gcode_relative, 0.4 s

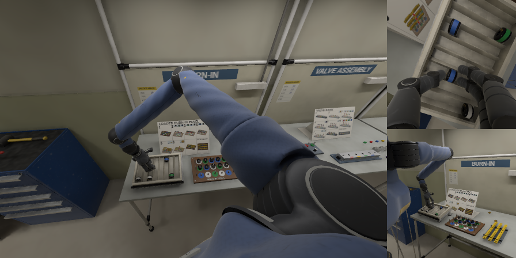R 749 -130 103, 7 -28 -96, -98 17 -12, 26, tips 0 -25 177, 15 23 178, -15 24 179. Base. Camera 128 -55 889, 62 -45 -64, -59 -81 0

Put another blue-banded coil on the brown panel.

G91 G1 X1.1 Y-1.0 Z-6.9 A0.0 B0.0 C0.0 S13.8
M100 (thumb) 0.0 4.2 -0.9
M100 (index) 0.0 -3.1 -1.0
M100 (middle) 0.0 -3.6 -0.8
